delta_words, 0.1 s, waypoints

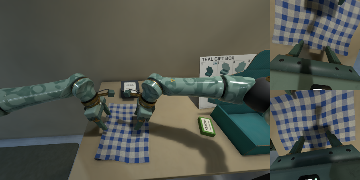R 9 418 305, -29 96 1, 0 -1 100, 75. L -137 418 304, 29 96 -1, 0 -1 -100, 75. Base. Head 0 38. Camera 472, 0 61 79, 100 0 0

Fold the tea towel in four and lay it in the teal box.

R right 5 down 31 near 1 tipaway 0 L right 4 down 31 away 4 tipaway 0 B500500500
